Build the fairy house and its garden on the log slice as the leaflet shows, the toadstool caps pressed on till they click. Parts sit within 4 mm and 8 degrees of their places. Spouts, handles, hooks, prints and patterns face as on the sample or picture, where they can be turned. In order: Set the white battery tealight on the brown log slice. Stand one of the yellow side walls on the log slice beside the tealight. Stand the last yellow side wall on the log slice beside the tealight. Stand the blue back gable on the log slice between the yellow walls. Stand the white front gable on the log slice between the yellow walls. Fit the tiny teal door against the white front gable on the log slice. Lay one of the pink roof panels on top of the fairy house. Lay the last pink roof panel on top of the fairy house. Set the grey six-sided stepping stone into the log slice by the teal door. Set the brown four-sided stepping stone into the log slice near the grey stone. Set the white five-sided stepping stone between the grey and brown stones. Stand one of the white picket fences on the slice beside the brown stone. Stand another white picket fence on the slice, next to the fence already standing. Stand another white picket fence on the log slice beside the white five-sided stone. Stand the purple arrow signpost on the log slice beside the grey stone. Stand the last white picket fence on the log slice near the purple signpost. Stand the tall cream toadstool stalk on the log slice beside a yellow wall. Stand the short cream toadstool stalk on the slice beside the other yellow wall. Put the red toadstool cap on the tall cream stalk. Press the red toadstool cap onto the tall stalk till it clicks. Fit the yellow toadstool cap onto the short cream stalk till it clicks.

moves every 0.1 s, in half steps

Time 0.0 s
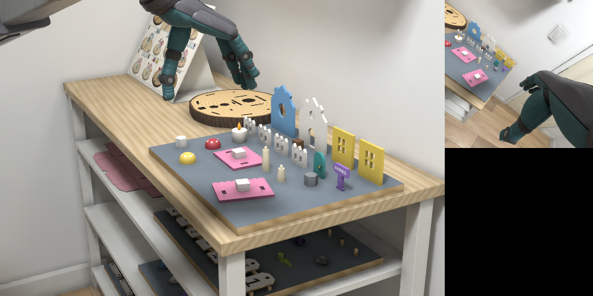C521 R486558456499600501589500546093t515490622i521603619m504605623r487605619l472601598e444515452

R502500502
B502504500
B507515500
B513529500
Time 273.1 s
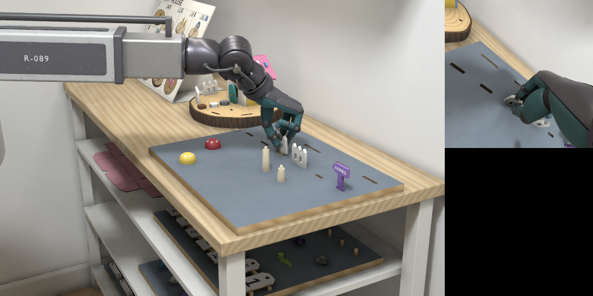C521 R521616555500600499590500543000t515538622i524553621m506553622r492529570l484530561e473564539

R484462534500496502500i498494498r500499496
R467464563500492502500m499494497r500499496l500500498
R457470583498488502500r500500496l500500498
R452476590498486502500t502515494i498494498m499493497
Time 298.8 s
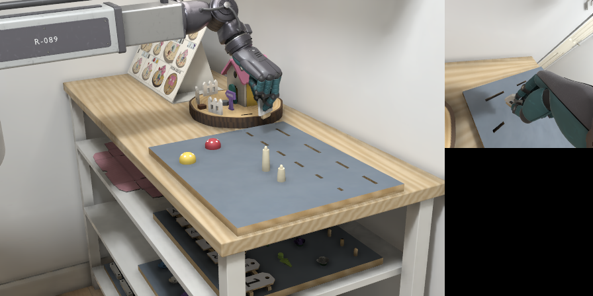C521 R515604586498600505580504440000t515540622i523555621m505553623r492528564l483531556e468553584

R485498552501536504500t501518492m500491496
R485498552501536504500
R485498552501536504500
R485500552501536504500
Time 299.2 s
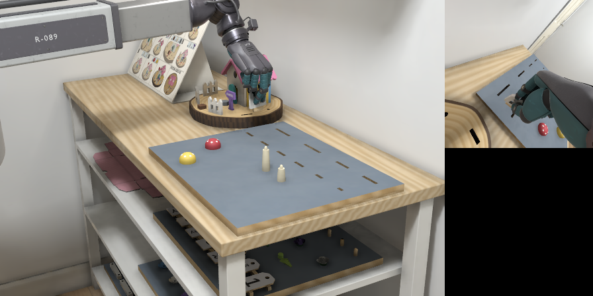C521 R511604597498600505560506420000t515540622i523555621m506553623r492528564l483531556e470553600

R487502549501536504500
R485502552503538504500
R486504554503536506500
R486512554501530504500
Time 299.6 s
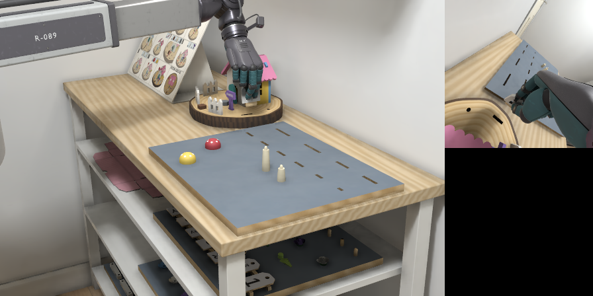C521 R507605609497600507536507407000t515540622i523555621m506553623r492528564l483531556e474552614

R487524549501520504500
R490530534500510502500
R496524513
R500514502
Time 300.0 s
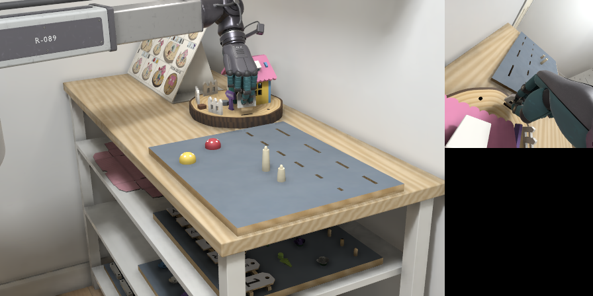C521 R505610615497600507529507405000t515540622i523555621m506553623r492528564l483531556e475557622

R502506498t500517492
hold
hold
hold
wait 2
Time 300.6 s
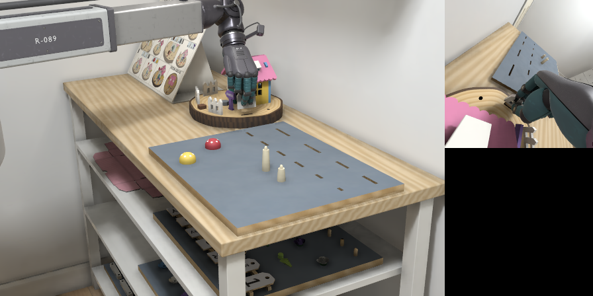C521 R505611615497600507529508405000t515539622i523555621m506553623r492528564l483531556e475557622

R502502500498498502500
R504504499497494505500
R504506499497494505500
R502506500
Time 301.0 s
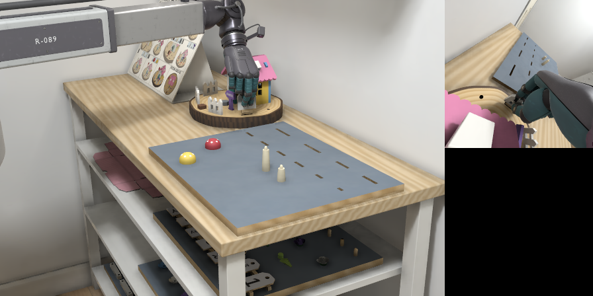C521 R506612615494600505532507405000t515539622i523555621m506553623r492528564l483531556e476558622

R500506500
R502504498
R502504498
R502506500
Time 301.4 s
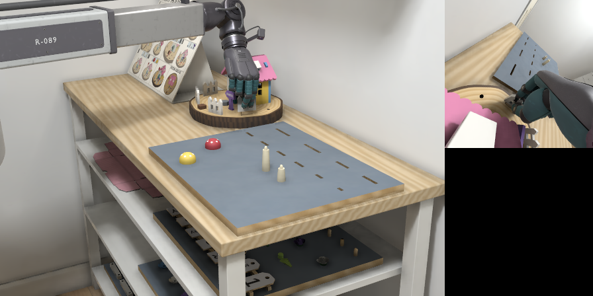C521 R506613615494600505532507405000t515540622i523555621m506553623r492528564l483531556e476559622

R502510500
R500512500500500502500
R502512500
R502514500
